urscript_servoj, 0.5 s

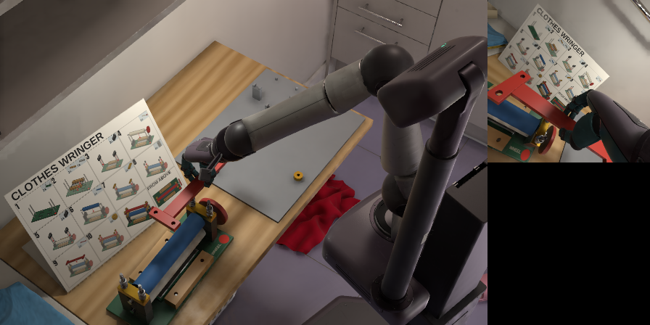R joints -39 17 3 114 -47 21 64, 435 293 222, 0 0 -100, 95 30 0, 24, tips 15 27 124, 23 66 125, 5 66 125, -10 43 56, -22 41 51. Torso joints 709. Base. Camera -411 837 1534, 49 -39 -78, -62 -78 0
servoj([-0.6813, 0.2886, 0.0566, 1.9965, -0.8187, 0.3677, 1.1223])
rq_move(192)
set_thumb([0.015, 0.027, 0.124])
set_index([0.023, 0.066, 0.125])
set_middle([0.005, 0.066, 0.125])
set_ring([-0.010, 0.043, 0.056])
set_little([-0.022, 0.041, 0.051])
set_torso([0.709])
set_base([0.000, 0.000, 0.0000])

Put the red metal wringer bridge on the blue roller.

servoj([-0.9168, 0.4383, 0.1181, 1.7930, -0.9070, 0.5746, 1.3853])
rq_move(233)
set_thumb([0.019, 0.060, 0.111])
set_index([0.021, 0.048, 0.119])
set_middle([0.005, 0.049, 0.118])
set_ring([-0.010, 0.043, 0.055])
set_little([-0.021, 0.041, 0.052])
set_torso([0.710])
